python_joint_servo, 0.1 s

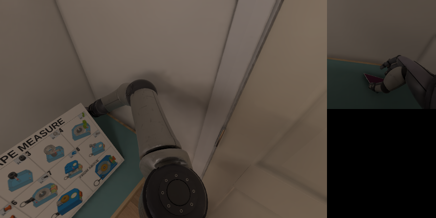R joints 102 67 29 63 43 -13 -55, 566 -485 51, 45 48 -75, 73 -68 0, 31, tips 13 9 104, 13 69 105, 5 37 62, -8 34 55. Torso joints 780. Base. Head -79 46. Camera 67 -82 654, 14 -68 -72, -98 -20 0
arm.servo_j([1.773, 1.161, 0.506, 1.099, 0.755, -0.234, -0.958])
arm.gripper.move(0.031)
arm.move_thumb(0.013, 0.009, 0.104)
arm.move_index(0.013, 0.069, 0.105)
arm.move_middle(0.005, 0.037, 0.062)
arm.move_ring(-0.008, 0.034, 0.055)
torso.move(0.780)
base.move(0.000, 0.000, 0.000)
head.move(-1.371, 0.798)

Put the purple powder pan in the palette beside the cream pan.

arm.servo_j([1.757, 1.159, 0.519, 1.092, 0.762, -0.237, -0.965])
arm.move_thumb(0.013, 0.010, 0.104)
arm.move_middle(0.005, 0.037, 0.061)
